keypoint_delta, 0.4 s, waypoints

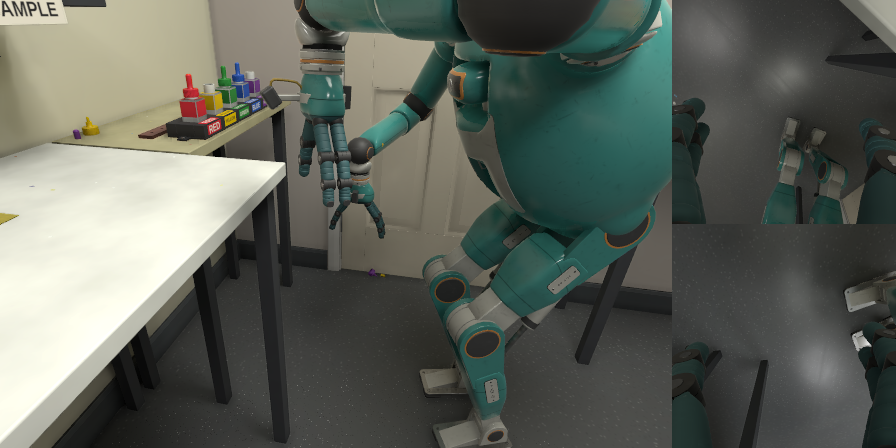R 66 555 1037, 0 100 0, 96 0 -28, 126, tips 0 -75 146, 12 74 146, -12 74 146. L -23 216 554, -3 99 -10, -36 8 93, 126, tips 0 75 145, 12 -74 147, -12 -74 147. Base. Camera 1056, 0 46 89, 100 -1 0

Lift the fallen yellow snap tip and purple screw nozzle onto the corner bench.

R500500500t500500500i500500500m500499500 L508641520464489500530514535 B500500500
